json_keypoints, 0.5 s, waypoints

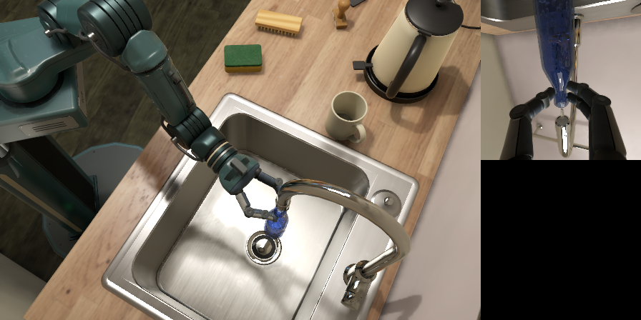R 505 -412 1065, 55 -82 -14, 83 55 0, 13, tips 0 -14 122, 10 14 123, -10 13 123. Camera 393 -616 1790, 9 40 -91, 98 -22 0
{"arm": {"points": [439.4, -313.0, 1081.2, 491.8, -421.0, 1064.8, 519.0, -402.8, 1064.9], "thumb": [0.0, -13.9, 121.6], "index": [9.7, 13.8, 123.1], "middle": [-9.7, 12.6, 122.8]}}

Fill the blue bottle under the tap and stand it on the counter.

{"arm": {"points": [439.6, -312.9, 1081.4, 497.3, -417.3, 1065.0, 513.9, -406.2, 1065.1], "thumb": [0.0, 0.1, 115.6], "index": [9.7, 1.1, 118.2], "middle": [-9.7, 0.6, 117.8]}}
